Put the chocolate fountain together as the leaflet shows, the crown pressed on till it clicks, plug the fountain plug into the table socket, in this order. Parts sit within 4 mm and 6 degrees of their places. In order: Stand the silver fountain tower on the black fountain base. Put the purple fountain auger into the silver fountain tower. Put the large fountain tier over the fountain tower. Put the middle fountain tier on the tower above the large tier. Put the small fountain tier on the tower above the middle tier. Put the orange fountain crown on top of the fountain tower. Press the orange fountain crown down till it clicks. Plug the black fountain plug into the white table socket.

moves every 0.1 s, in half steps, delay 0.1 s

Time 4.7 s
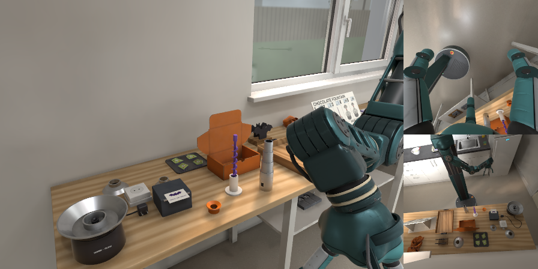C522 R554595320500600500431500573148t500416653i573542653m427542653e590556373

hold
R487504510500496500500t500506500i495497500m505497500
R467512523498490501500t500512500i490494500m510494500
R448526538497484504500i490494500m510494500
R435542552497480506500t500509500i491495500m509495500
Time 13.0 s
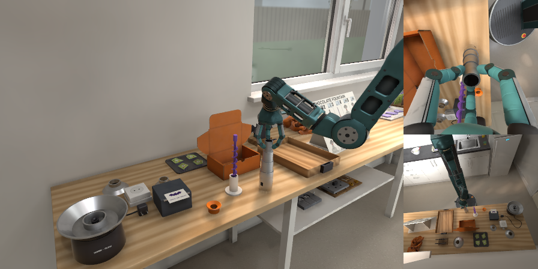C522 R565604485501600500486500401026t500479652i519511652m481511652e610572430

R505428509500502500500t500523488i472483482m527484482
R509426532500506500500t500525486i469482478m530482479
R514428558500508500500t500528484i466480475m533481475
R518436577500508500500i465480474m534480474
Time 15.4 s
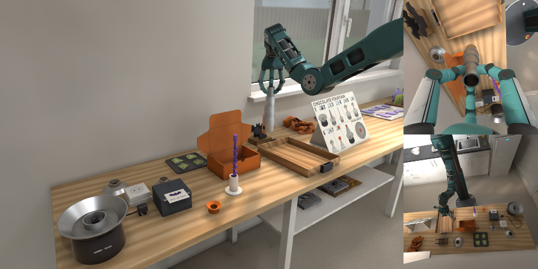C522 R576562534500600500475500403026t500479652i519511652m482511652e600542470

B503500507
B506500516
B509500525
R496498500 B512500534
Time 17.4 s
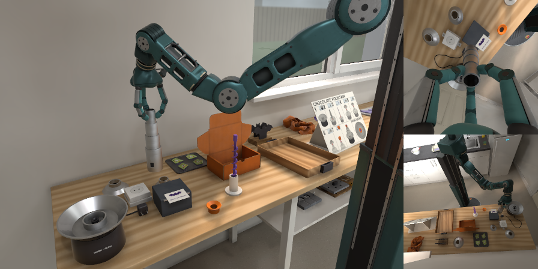C522 R458562452500600500554500416026t500479652i519511652m482511652e521542426

B526502570
B524502564
B522502558
R503496502 B519502552
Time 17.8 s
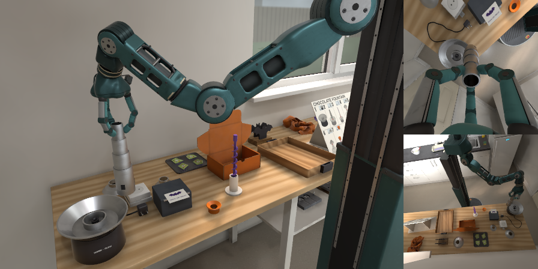C522 R441562414500600500572500431026t500479652i519511652m482511652e509542406

B516501545
B513501537
B511501530
R502498504 B508501523
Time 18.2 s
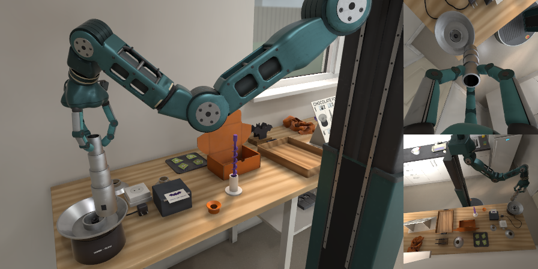C522 R435562393500600500581500441026t500480652i519511652m482511652e504542392

B505501514
B502501506
hold
R503496503i466479474m533480475
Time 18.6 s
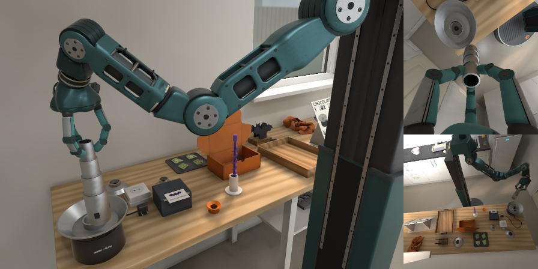C522 R434562387500600500582500443026t500480652i519511652m482511652e502542387

Ri466479474
Ri466479474
Ri466479474
Ri466479474
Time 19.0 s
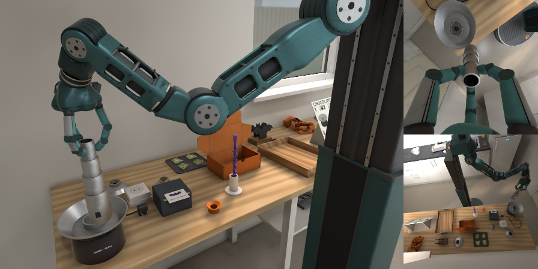C522 R434562387500600500582500443026t500480652i519511652m482511652e502542387

Ri466479474
Ri466479474
Ri466479474
R499498504i466479474 B500500500
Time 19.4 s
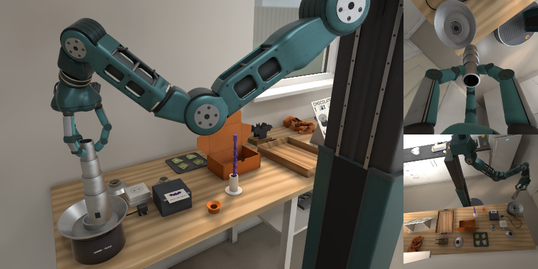C522 R434562387500600500583500444026t500480652i519511652m482511652e502542387

R489500522i466479474
R475502544500504500500i466479474
R462504568500514500500i466479474
R456508581500524500500i466479474
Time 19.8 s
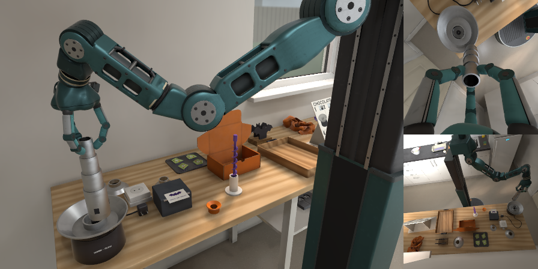C522 R431563393500600500581500442026t500480652i519511652m482511652e501541389

R458518582499524502500i466479474
R463524574499518502500i466479474
R473524553i466479474
R480518533502504501500i466479474
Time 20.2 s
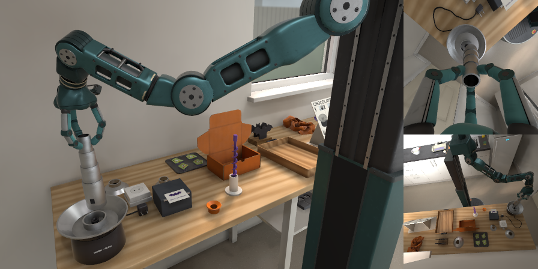C522 R422567410500600499571499430026t500480652i519511652m482511652e496534398

R490510515i466479474
Ri466479474
R501498498i466479474
Ri466479474
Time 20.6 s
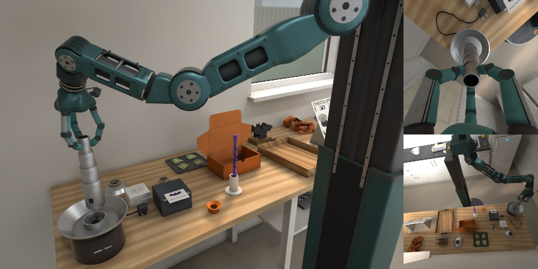C522 R420569413500600500571500429026t500480652i519511652m482511652e495532400

Ri466479474
Ri466479474
Ri466479474
Ri466479474
